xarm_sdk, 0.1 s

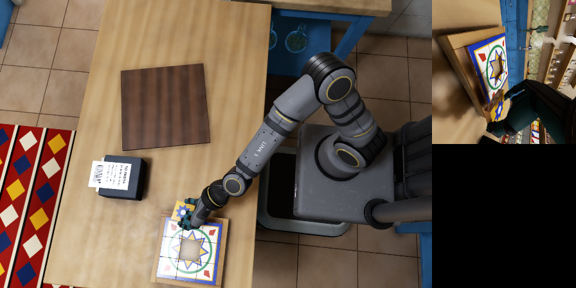R 503 222 72, 67 -12 -73, 18 98 -1, 34, tips 13 8 104, 13 70 105, 5 37 53. Base. Camera 395 270 1032, 4 -26 -97, -99 -11 -1
arm.set_servo_cartesian([502.8, 221.6, 71.7, -179.6, 43.0, 170.2])
arm.set_gripper_position(354)
arm.move_thumb(12.9, 7.8, 104.3)
arm.move_index(13.2, 70.5, 105.3)
arm.move_middle(5.4, 37.4, 53.1)
base.move(0.0, 0.0, 0.0)

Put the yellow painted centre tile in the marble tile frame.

arm.set_servo_cartesian([484.4, 278.4, 66.2, -180.2, 42.9, 175.2])
arm.set_gripper_position(190)
arm.move_thumb(13.4, 18.3, 103.5)
arm.move_index(13.8, 60.0, 104.5)
arm.move_middle(5.4, 37.5, 53.1)
base.move(0.0, 0.1, 0.0)
